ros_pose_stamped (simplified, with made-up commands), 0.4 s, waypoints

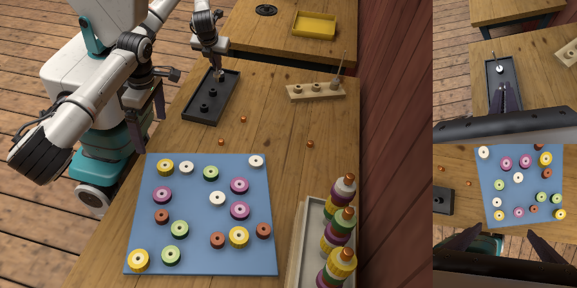R 262 -156 219, 0 0 -100, 0 -100 0, 128. L 317 304 145, 4 45 -89, 100 -7 1, 5. Base. Camera 617 -733 870, -19 65 -73, 96 28 0
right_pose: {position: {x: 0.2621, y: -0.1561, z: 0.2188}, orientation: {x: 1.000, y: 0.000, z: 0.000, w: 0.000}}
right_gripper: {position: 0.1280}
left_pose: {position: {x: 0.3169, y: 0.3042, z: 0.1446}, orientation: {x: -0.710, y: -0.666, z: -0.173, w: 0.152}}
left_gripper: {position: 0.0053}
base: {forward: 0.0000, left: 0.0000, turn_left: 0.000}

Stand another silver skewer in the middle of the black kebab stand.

right_pose: {position: {x: 0.2618, y: -0.1561, z: 0.2188}, orientation: {x: 1.000, y: 0.000, z: 0.000, w: 0.000}}
left_pose: {position: {x: 0.3019, y: 0.2981, z: 0.1327}, orientation: {x: -0.706, y: -0.670, z: -0.169, w: 0.156}}
left_gripper: {position: 0.0000}
base: {forward: -0.0001, left: 0.0001, turn_left: 0.000}
